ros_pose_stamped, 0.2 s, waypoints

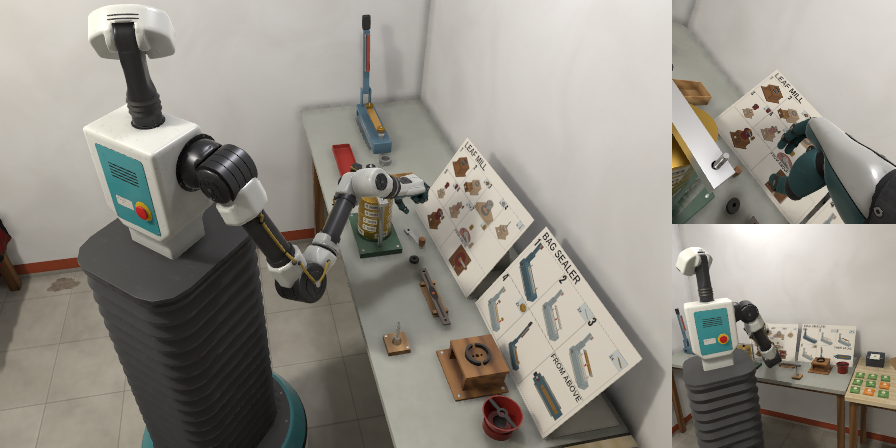R 511 -395 216, 29 -17 -94, 87 -36 34, 38, tips 15 20 125, 24 73 125, 7 74 125, -10 40 66, -22 39 59. Base. Camera -682 -882 1215, 65 41 -65, 53 -85 0
pose: {position: {x: 0.5114, y: -0.3946, z: 0.2159}, orientation: {x: 0.820, y: 0.546, z: 0.077, w: 0.155}}
gripper: {position: 0.0381}
thumb: {thumb_x: 0.0150, thumb_y: 0.0203, thumb_z: 0.1246}
index: {index_x: 0.0237, index_y: 0.0733, index_z: 0.1251}
middle: {middle_x: 0.0067, middle_y: 0.0735, middle_z: 0.1254}
ring: {ring_x: -0.0099, ring_y: 0.0403, ring_z: 0.0658}
little: {little_x: -0.0216, little_y: 0.0391, little_z: 0.0591}
base: {forward: 0.0000, left: 0.0000, turn_left: 0.000}

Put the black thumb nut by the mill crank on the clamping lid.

pose: {position: {x: 0.5107, y: -0.4002, z: 0.1824}, orientation: {x: 0.778, y: 0.615, z: 0.059, w: 0.115}}
gripper: {position: 0.0377}
thumb: {thumb_x: 0.0152, thumb_y: 0.0203, thumb_z: 0.1246}
index: {index_x: 0.0240, index_y: 0.0732, index_z: 0.1253}
middle: {middle_x: 0.0066, middle_y: 0.0733, middle_z: 0.1253}
ring: {ring_x: -0.0100, ring_y: 0.0400, ring_z: 0.0656}
little: {little_x: -0.0214, little_y: 0.0391, little_z: 0.0589}
